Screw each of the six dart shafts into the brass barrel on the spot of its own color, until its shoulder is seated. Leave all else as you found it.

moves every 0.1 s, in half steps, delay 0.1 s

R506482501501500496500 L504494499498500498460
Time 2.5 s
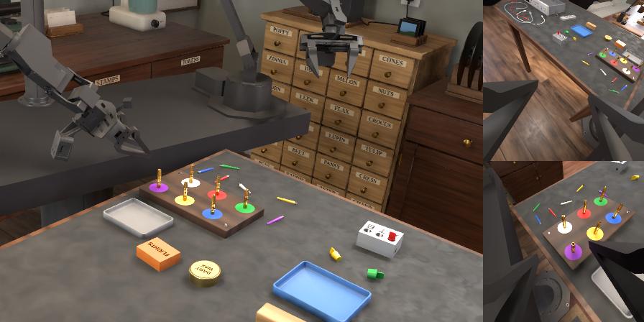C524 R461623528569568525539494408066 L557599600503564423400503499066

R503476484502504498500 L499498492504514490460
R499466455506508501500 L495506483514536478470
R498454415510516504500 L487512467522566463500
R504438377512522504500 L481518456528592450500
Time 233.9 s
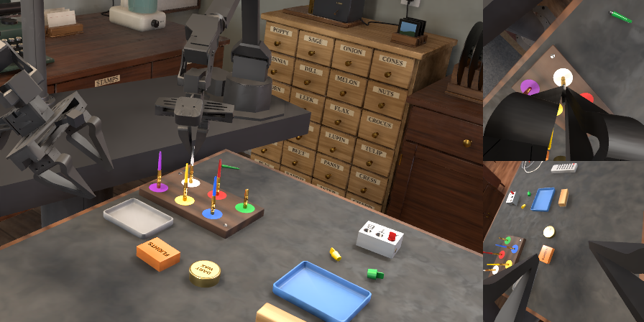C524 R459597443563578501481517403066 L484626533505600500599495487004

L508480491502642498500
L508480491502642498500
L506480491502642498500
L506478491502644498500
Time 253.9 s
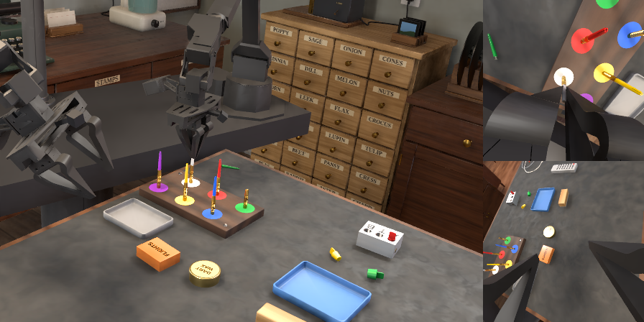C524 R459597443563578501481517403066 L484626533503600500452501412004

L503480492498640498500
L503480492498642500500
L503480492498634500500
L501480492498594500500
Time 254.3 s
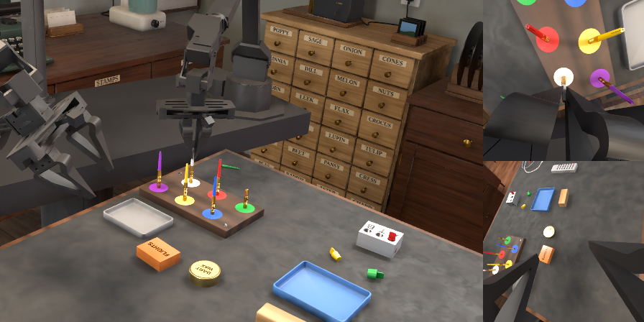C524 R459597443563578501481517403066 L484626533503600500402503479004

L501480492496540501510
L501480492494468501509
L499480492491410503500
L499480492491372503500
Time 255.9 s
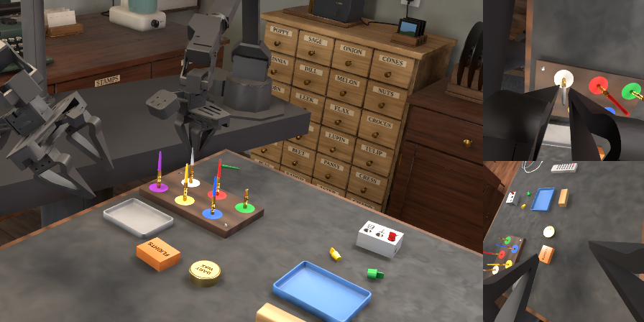C524 R459597443563578501481517403066 L484626534503600500584498447013

L499480492491358503500
L500480490491358503500
L500480490489358502500
L500480490489358502500
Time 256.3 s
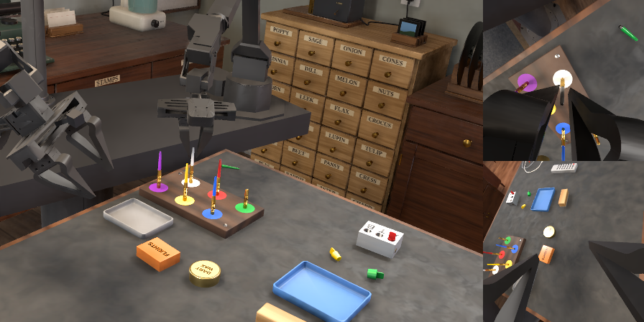C524 R459597443563578501481517403066 L484626534503600500596497528013

L500478490489358502500
L500480490489358504500
L500480490489358504500
L500480490489358504500
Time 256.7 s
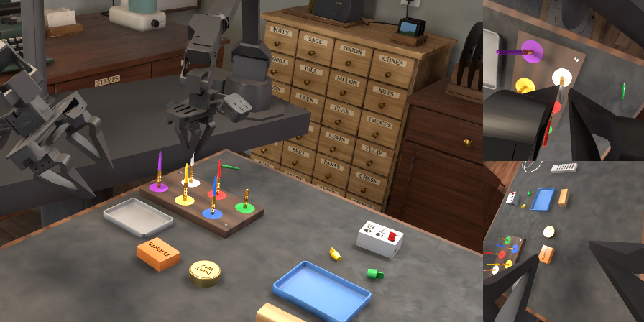C524 R459597443563578501481517403066 L484626533503600500542499591013

L499480492491358505500
L499480494491356505500
L497480493491356503500
L497480493491358503500
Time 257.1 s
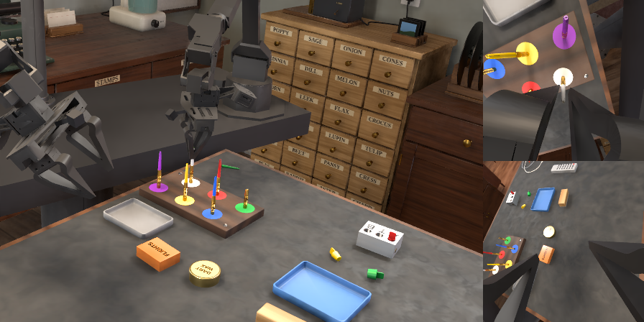C524 R459597443563578501481517403066 L484626533503600500459501591013

L497480493491366503500
L497480493491406503500
hold
L497480493494486501500
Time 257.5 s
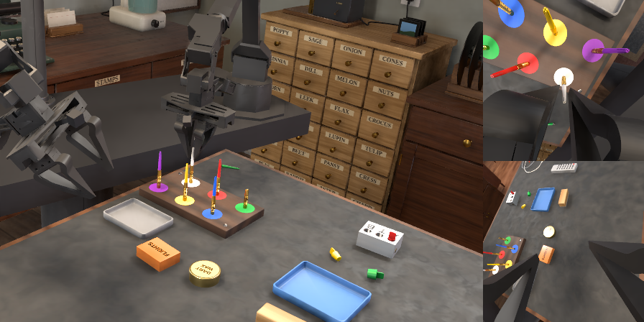C524 R459597443563578501481517403066 L484626533503600500409503542013

hold
L497480493496506501487
L497480493496546501500
L499480492498594500500
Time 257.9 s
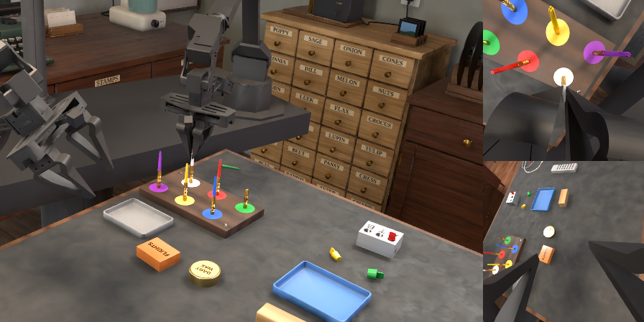C524 R459597443563578501481517403066 L484626533503600500409503541004

L499480494498628500500
L499480494498638500500
L499480494498640500500
L499480496498642500500
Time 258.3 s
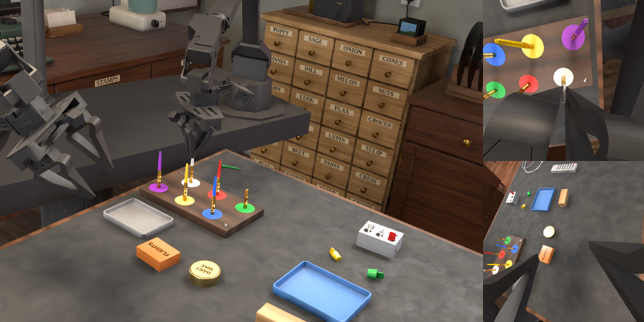C524 R459597443563578501481517403066 L484626533503600500460501591004

L499480496498642500500
L499480496500642500500
L499480496500642498500
L497480495500642498500
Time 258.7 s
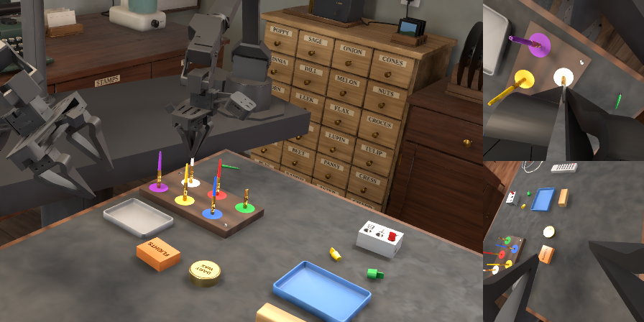C524 R459597443563577501481517403066 L485626533503600499543499590004

L497480495500642498500
L497480495500642498500
L499480496500642498500
L499480496500642498500
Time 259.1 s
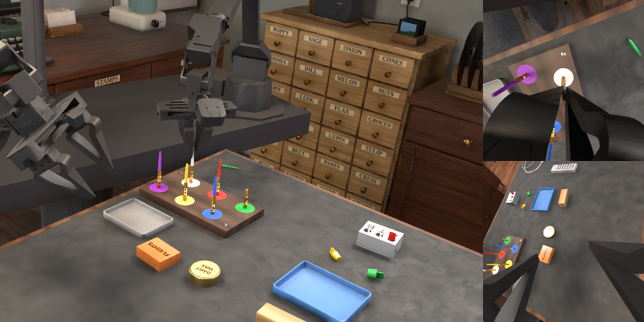C524 R459597443563578501481517403066 L484626533503600499596498528004

L499480496500642498500
L501480496500642498500
L501480496500642498500
L501480496500642498500
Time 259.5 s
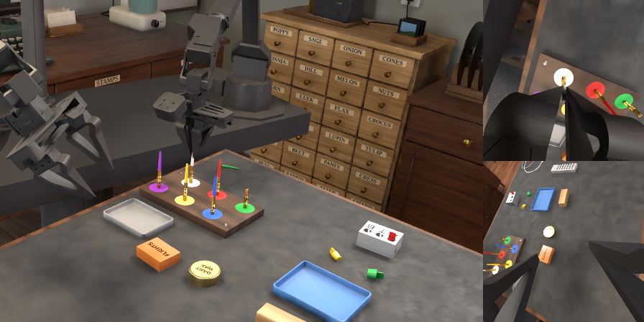C524 R459597443563578501481517403066 L484626533503600499584497446004

L499480496500642498500
L499480496500642498500
L501480496500642498500
L501480496500642498500
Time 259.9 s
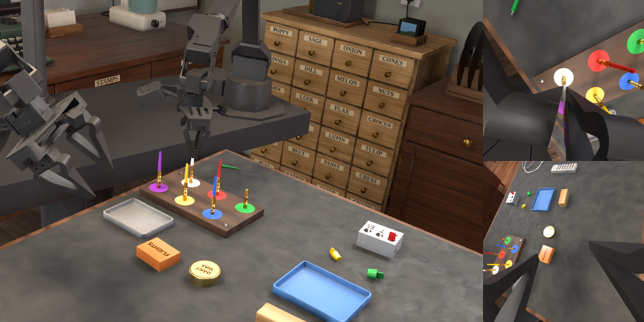C524 R459597443563577501481517403066 L484626533503600499514499401004

L501480496500642498500
L501480496500642500500
L501480496500642500500
L501480496500642500500
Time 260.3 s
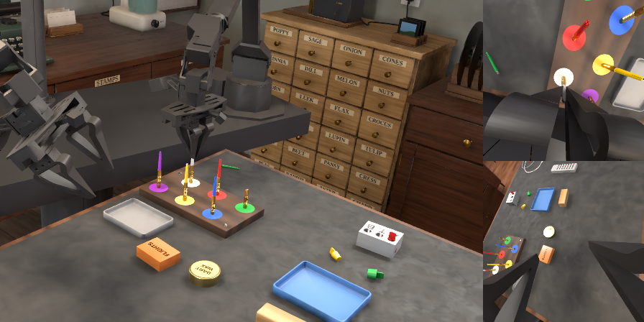C524 R459597443563578501481517403066 L484626533503600500434502425004

L501480494500640500500
L501480494498632500500
L501480494498592500500
L499480494496540501510
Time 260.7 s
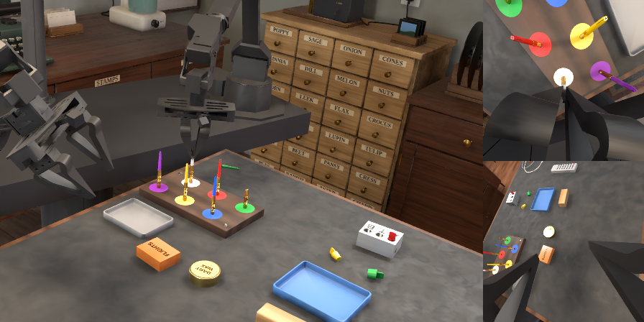C524 R459597443563578501481517403066 L484626533503600500400503497004

L501480494494470501509
L501480494493416503500
L501480494491380503500
L501480494491370503500
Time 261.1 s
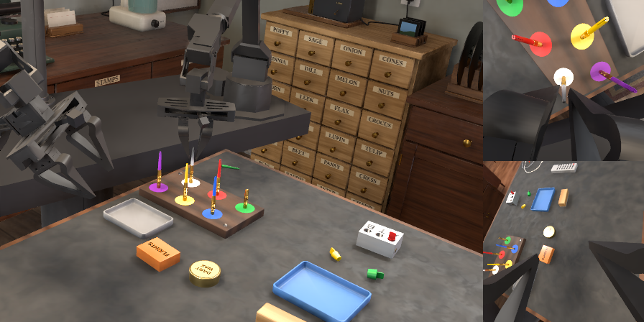C524 R459597443563578501481517403066 L484626533503600500402503478013

L501480494491366503500
L501480494491366503500
L501480494491366503500
L501480494491366503500
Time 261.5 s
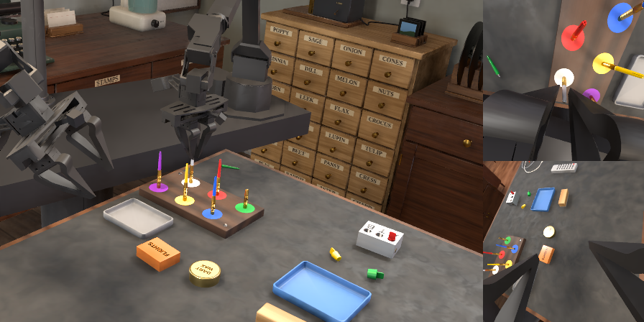C524 R459597443563578501481517403066 L484626533503600500448501415013

L501478496491366503500
L501478496491366503500
L501478496491366503500
L501478494491366503500
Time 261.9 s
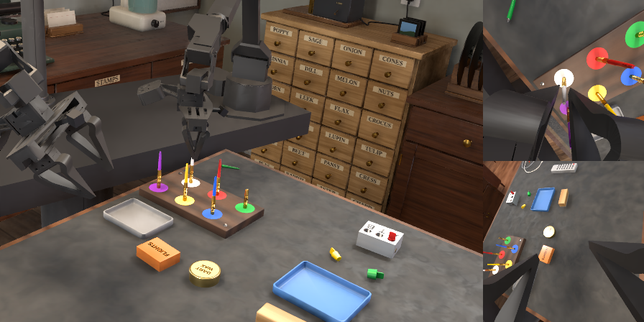C524 R459597443563578501481517403066 L484626533503600500525499403013

L501478494491366503500
L501478494491366503500
L499480494491366503500
L499480494491366503500
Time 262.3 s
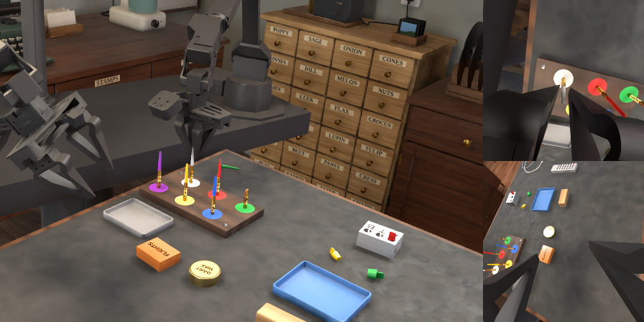C524 R459597443563578501481517403066 L484626533503600500587497451013

L499480494491366503500
L499480494491366503500
L499480494491366503500
L499480494491366503500
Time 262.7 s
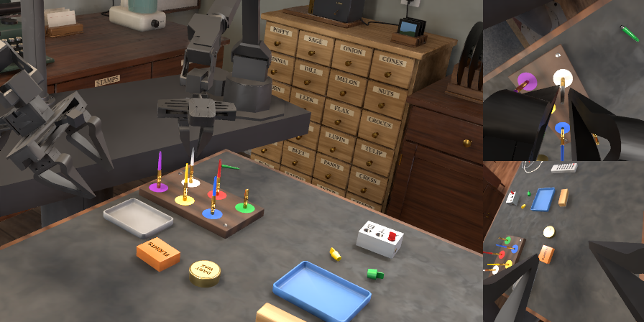C524 R459597443563578501481517403066 L484626533503600500596497529013

L499480494491366503500
L499480494491366503500
L499480494491366503500
L499480494491366503500
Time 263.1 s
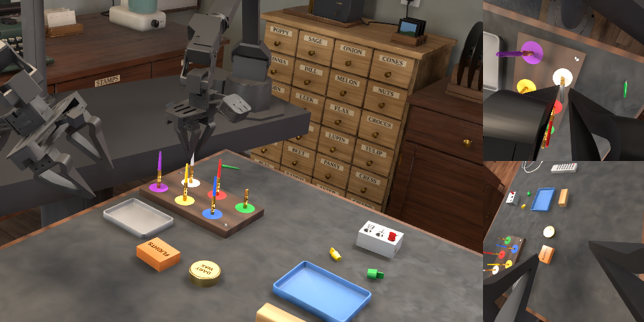C524 R459597443563578501481517403066 L484626533503600500545499589013

L499480494491366503500
L499480494491374503500
L499480494493410503500
hold
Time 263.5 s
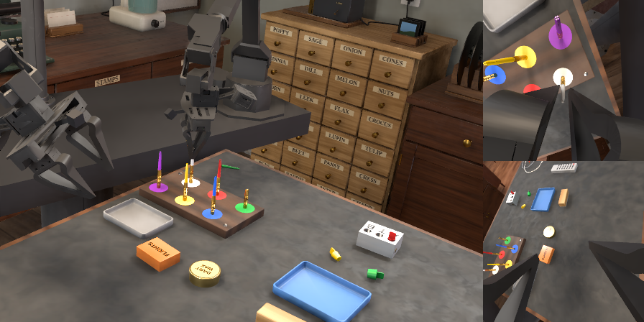C524 R459597443563578501481517403066 L484626533503600500469501595013

hold
hold
L499480494494498501487
hold
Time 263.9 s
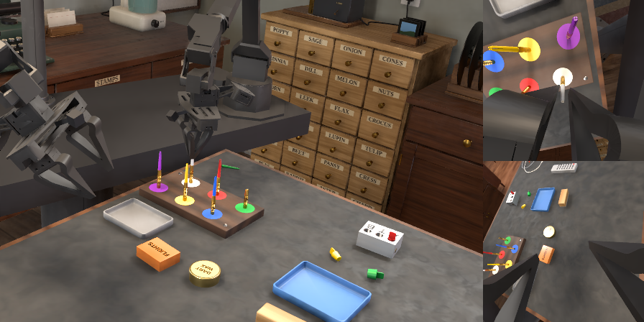C524 R459597443563578501481517403066 L484626533503600500459501591012

hold
hold
L497480495496524501500
L497480495498566502500
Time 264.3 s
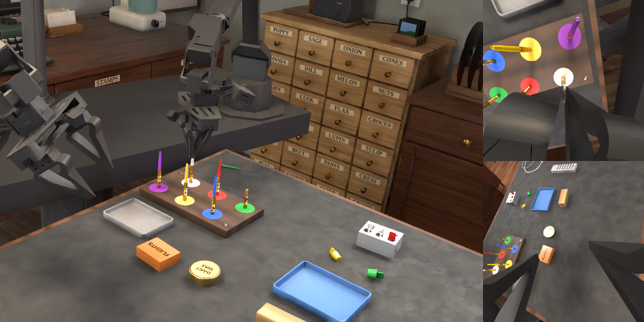C524 R459597443563577501481517403066 L484626533503600500458502591004

L497480495498606500500
L497480495498628500500
L497480495498634500500
L496480497500634500500
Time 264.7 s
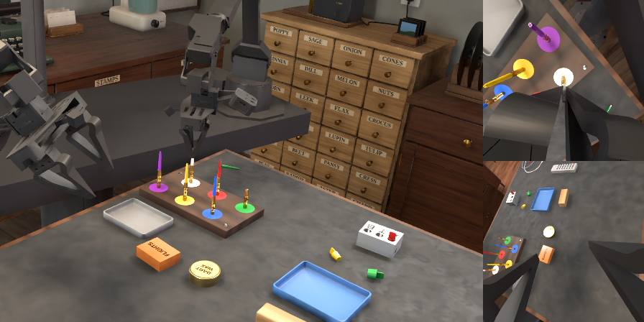C524 R459597443563578501481517403066 L485626533503600499517500598004

L498480498500634500500
L498480498500634500500
L500480498500634498500
L500480498500634498500
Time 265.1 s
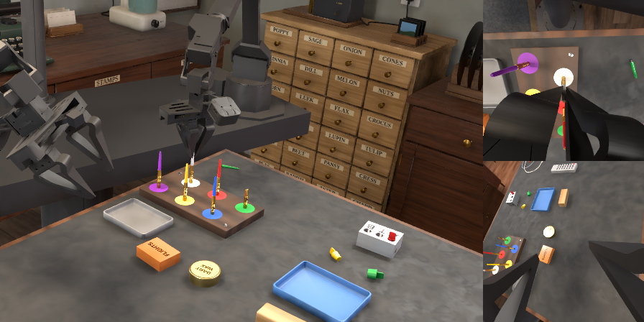C524 R459597443563578501481517403066 L484626533503600499583498555004

L500480498500634498500
L502480498500634498500
L503480496500634498500
L502480498500634498500
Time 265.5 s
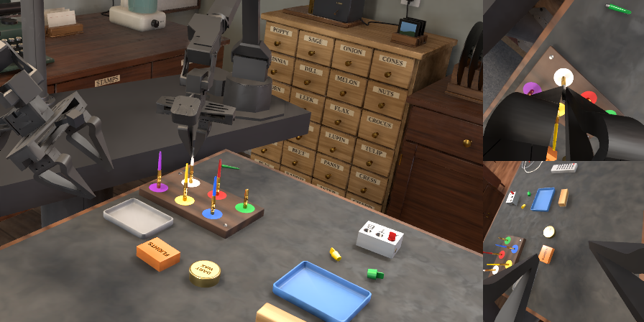C524 R459597443563578501481517403066 L484626533503600499598497478004

L502480498500634498500
L502480498500634498500
L503480496500634498500
L503480496500632498500
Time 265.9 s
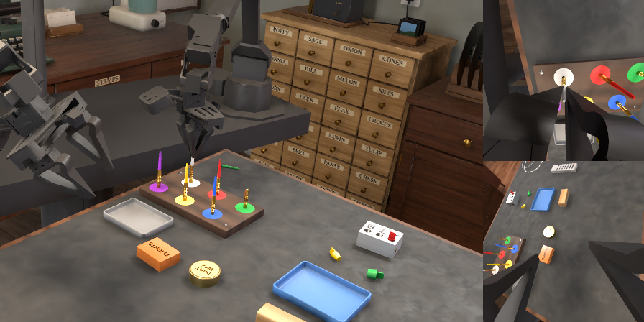C524 R459597443563578501481517403066 L484626533503600499551498414004

L503478496500632498500
L503478496500632498500
L503478494500634498500
L503478494500634498500
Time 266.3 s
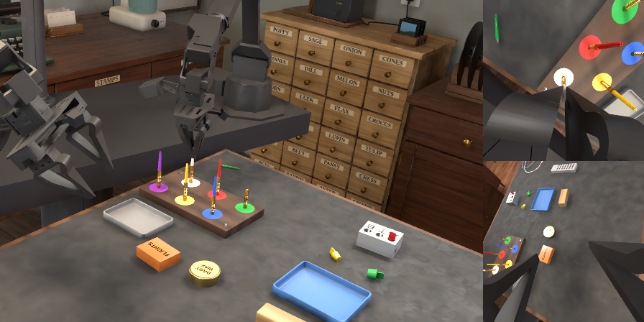C524 R459597443563578501481517403066 L484626533503600499474500403004

L503478494498634500500
L503478494498634500500
L503478492498634500500
L503478494498634500500
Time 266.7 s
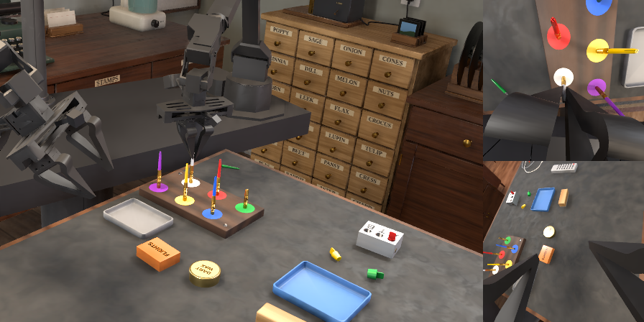C524 R459597443563577501481517403066 L484626533503600500412502452004

L503478494498608500500
L501478494496566499500
L501478494496526501512
hold
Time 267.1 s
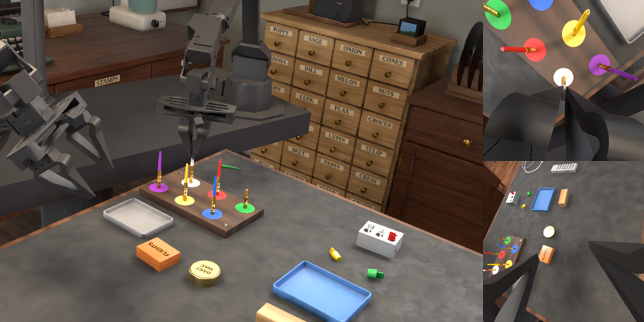C524 R459597443563578501481517403066 L484626533503600500400503508004

hold
hold
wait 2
L502452490494500501500
L500430488489500502503
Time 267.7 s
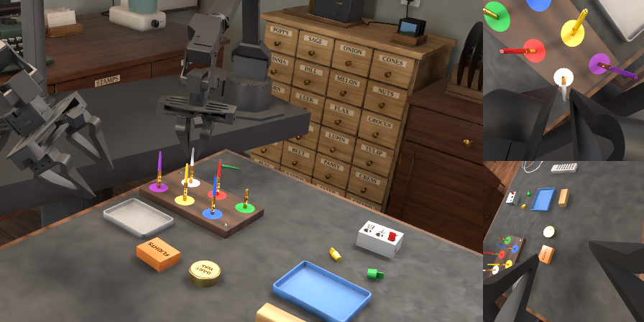C524 R459597443563577501481517403066 L484626533503600500400503509016

L500416486483500503500
L502416490477496506500
L510426500478472511500
L518442511486442514500
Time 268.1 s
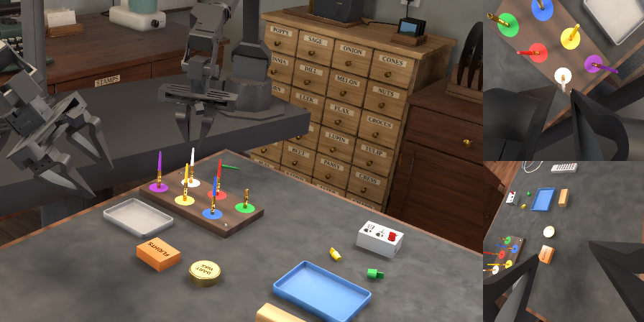C524 R459597443563577501481517403066 L484619533502600495400502508019

L527456523497408520500
L530466527502388523500
L529476531509376522500
L529482531513372522500
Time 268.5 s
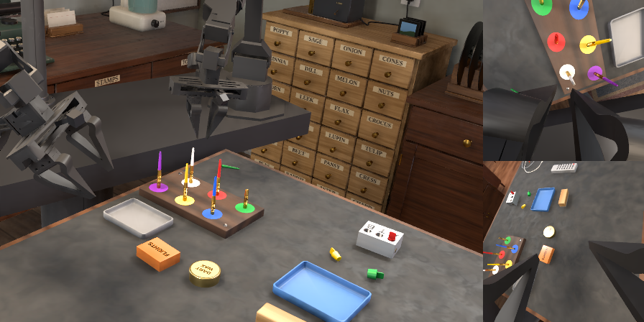C524 R459597443563578501481517403066 L488616537495600495410494457019

L527490531519372519500
L529494531521372520500
L529498531524372516500
L531502531526372514500
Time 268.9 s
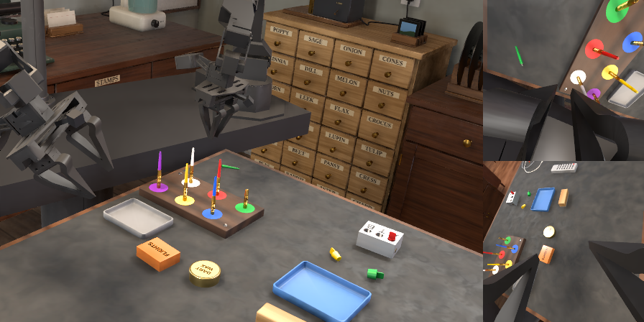C524 R459597443563578501481517403066 L493618542487599502465497406019

L529512531533372511500
L527522531537372510500
L527526531539374508500
L525530532543376509500
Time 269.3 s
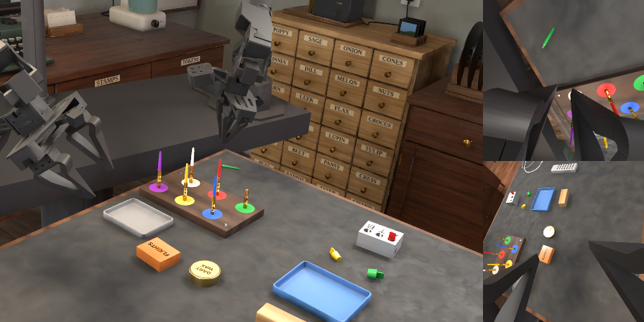C524 R459597443563577501481517403066 L498622547478597508539516409019

L525530534545376507500
L527528535548376506500
L527526533550376504500
L529526531552378504500
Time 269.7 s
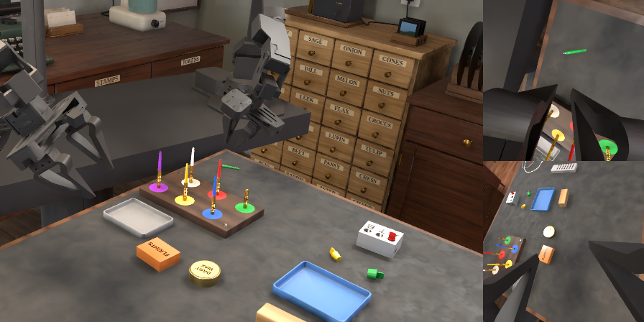C524 R459597443563578501481517403066 L503627552467594513587535465019

L529526531556380505500
L529526533558382505500
L527526531560382504500
L526524527562382504500
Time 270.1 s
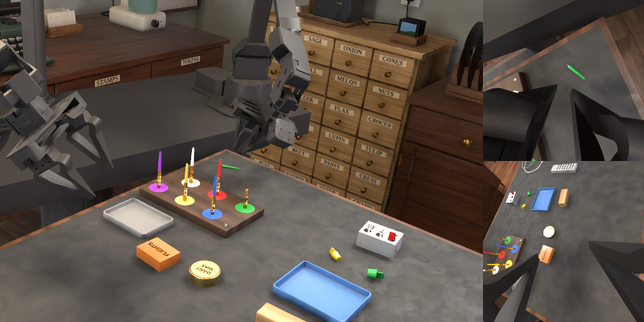C524 R459597443563578501481517403066 L508632558456588516584535541019

L526522527564384504500
L524520526564390506500
L520516524556406507500
L515512519546426505500
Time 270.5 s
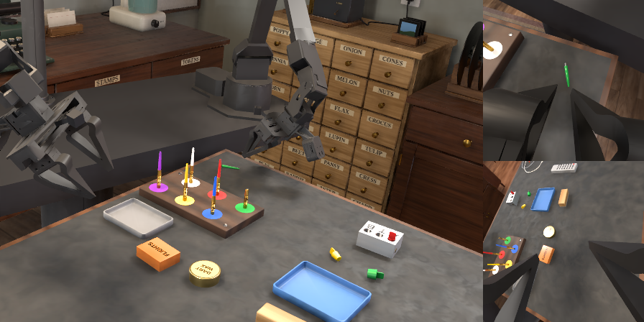C524 R459597443563578501481517403066 L512637562445582514537509593019

L508506511528454504500
hold
hold
hold
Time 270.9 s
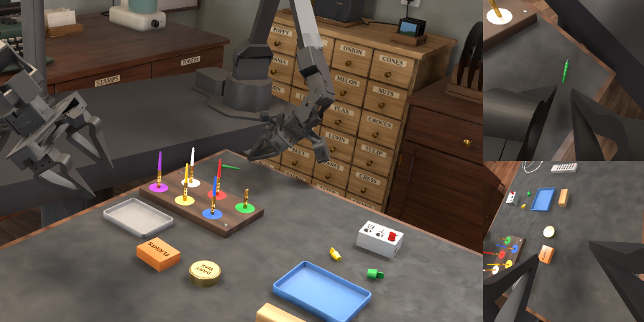C524 R459597443563578501481517403066 L514638564440579512512494599019

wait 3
L484506499
L467514501
L455524501498500502500
L449526500
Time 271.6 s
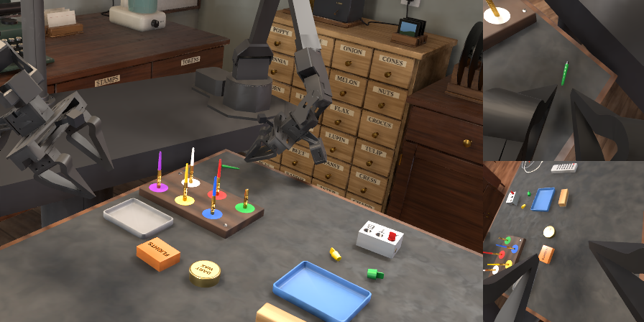C524 R459597443563577501481517403066 L512640564439579512511494599019

L460526499
L470522499
L482518501
L491514503500500500500
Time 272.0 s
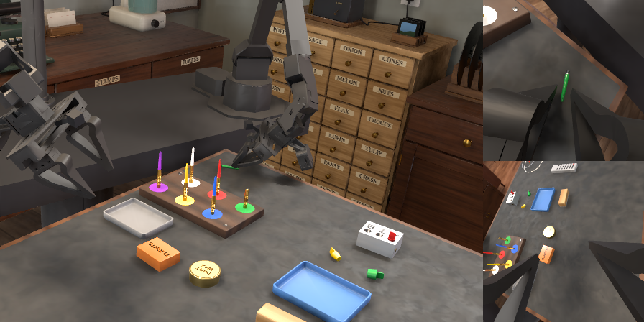C524 R459597443563578501481517403066 L505644564439578511512495599019

L496508501
hold
hold
L498502500500500500481
hold
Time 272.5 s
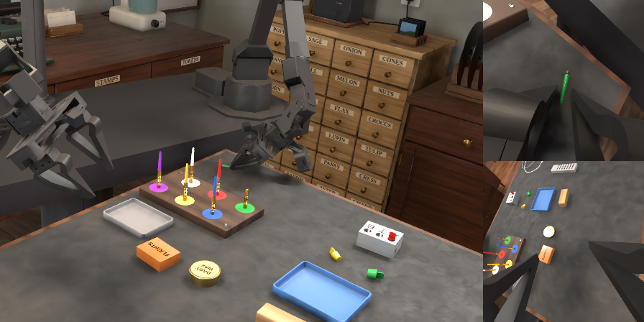C524 R459597443563578501481517403066 L505645565439578512512494599019

hold
hold
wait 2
L501476492496500499500
L505450485490502498500
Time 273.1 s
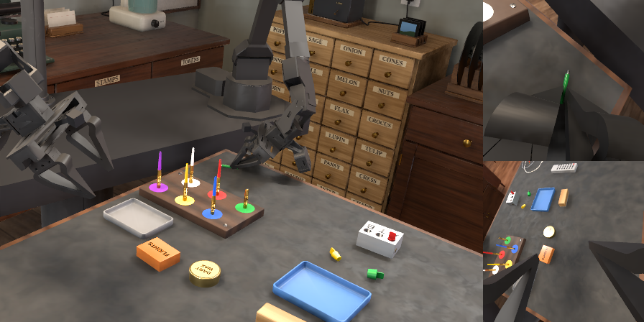C524 R459597443563578501481517403066 L505645565439578511511495599004

L506434473472508499500
L509426457448516498500
L512430441422526495500
L513436431406534491500
